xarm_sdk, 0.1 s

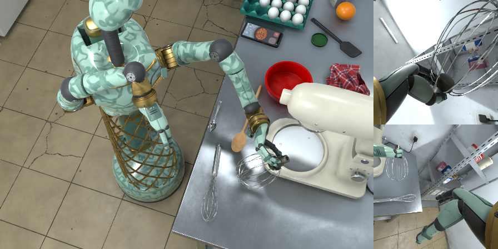R 379 14 1235, 0 0 -100, 100 0 0, 81, tips 13 -10 103, 18 89 104, 3 90 105. L 571 296 1125, 94 30 -14, -32 75 -58, 23, tips 13 -20 105, 20 -57 106, 5 -54 105. Camera 866 -111 2273, -41 17 -90, 45 89 -3
right.set_servo_cartesian([379.2, 13.9, 1234.5, -179.8, 0.1, 90.1])
right.set_gripper_position(850)
right.move_thumb(12.6, -10.3, 103.3)
right.move_index(17.8, 89.0, 104.3)
right.move_middle(3.4, 89.6, 105.3)
left.set_servo_cartesian([571.3, 296.0, 1124.9, -103.2, 53.2, -83.1])
left.set_gripper_position(240)
left.move_thumb(13.5, -20.1, 104.6)
left.move_index(19.9, -57.0, 105.8)
left.move_middle(4.8, -53.9, 104.6)

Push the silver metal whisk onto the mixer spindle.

right.set_servo_cartesian([379.0, 13.8, 1234.7, -179.9, 0.1, 90.0])
left.set_servo_cartesian([561.4, 307.8, 1128.4, -87.9, 65.4, -68.3])
left.set_gripper_position(84)
left.move_thumb(17.3, -49.4, 93.4)
left.move_index(18.2, -39.1, 99.7)
left.move_middle(4.5, -43.5, 100.5)
